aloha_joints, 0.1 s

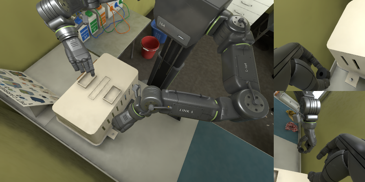R joints 73 36 -54 87 103 -68 -34, 565 -66 490, 7 30 -95, 21 93 30, 18, tips 13 18 104, 13 61 105, 5 36 63, -8 34 56, -18 33 50. L joints 82 42 -89 98 55 -58 48, 596 124 346, 2 0 -100, -95 30 -2, 12, tips 12 -22 104, 13 -55 105, 6 -38 52, -8 -35 47, -18 -35 43. Torso joints 921. Base. Camera 690 209 903, -40 -22 -89, -67 73 12
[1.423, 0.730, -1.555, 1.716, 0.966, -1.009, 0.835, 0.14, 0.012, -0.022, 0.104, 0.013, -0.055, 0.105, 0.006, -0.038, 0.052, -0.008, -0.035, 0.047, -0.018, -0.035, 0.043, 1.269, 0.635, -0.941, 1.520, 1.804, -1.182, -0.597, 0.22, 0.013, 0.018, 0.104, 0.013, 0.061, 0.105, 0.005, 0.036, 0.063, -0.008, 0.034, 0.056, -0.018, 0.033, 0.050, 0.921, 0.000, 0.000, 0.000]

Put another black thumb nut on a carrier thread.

[1.428, 0.727, -1.568, 1.711, 0.966, -0.998, 0.840, 0.00, 0.014, -0.037, 0.100, 0.015, -0.041, 0.100, 0.006, -0.038, 0.053, -0.008, -0.036, 0.047, -0.018, -0.034, 0.044, 1.269, 0.637, -0.949, 1.518, 1.809, -1.175, -0.602, 0.22, 0.013, 0.019, 0.104, 0.013, 0.060, 0.105, 0.005, 0.037, 0.062, -0.008, 0.034, 0.056, -0.018, 0.033, 0.050, 0.896, 0.000, 0.000, 0.000]
